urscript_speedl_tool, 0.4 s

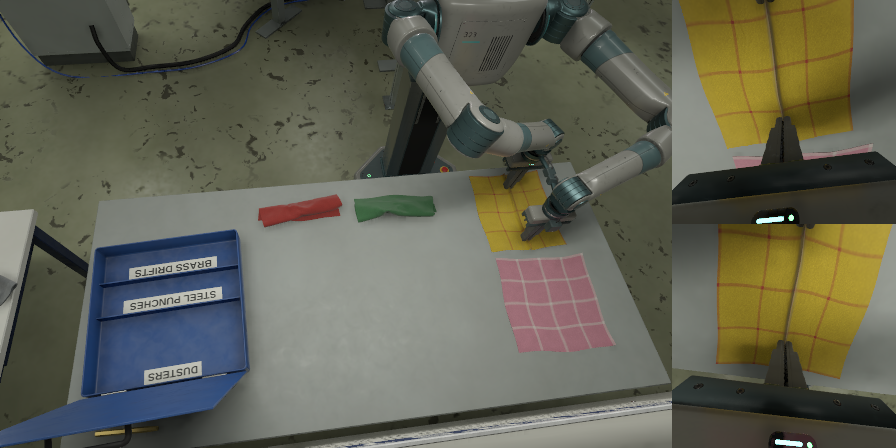R 622 1152 744, 0 100 0, -99 0 -12, 2. L 643 1152 552, 0 100 0, 99 0 11, 2. Base. Camera 2045, 3 89 45, 100 -4 0

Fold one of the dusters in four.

speedl(in_tool([0.002, -0.002, -0.027, 0.00, 0.00, 0.00]), a=5) # right
rq_move(255) # right
speedl(in_tool([-0.003, 0.001, -0.030, -0.01, 0.00, 0.00]), a=5) # left
rq_move(255) # left
set_base([0.000, 0.000, 0.000])
